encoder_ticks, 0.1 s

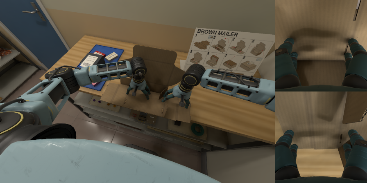R joints 87 35 -106 102 84 -72 -23, 443 -107 896, 0 3 -100, -1 100 3, 112, tips 19 -66 131, 19 66 131, -19 63 132, -19 -66 131. L joints 57 35 -74 100 -117 90 152, 447 113 874, 1 0 -100, -1 100 0, 112, tips 19 66 131, 19 -66 131, -19 -66 132, -19 66 131. Torso joints 739. Base. Head 17 57. Camera 116 19 1426, 52 16 -84, 29 -96 0
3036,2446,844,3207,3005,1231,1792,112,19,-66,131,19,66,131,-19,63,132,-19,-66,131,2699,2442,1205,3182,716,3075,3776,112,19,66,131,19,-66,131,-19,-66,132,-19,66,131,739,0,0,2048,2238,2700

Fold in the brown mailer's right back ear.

3022,2360,844,3141,3003,1221,1811,112,19,-66,131,19,66,131,-19,67,131,-19,-66,131,2691,2437,1196,3168,709,3062,3767,100,18,58,134,19,-57,135,-19,-61,134,-19,58,134,738,0,0,2048,2237,2700
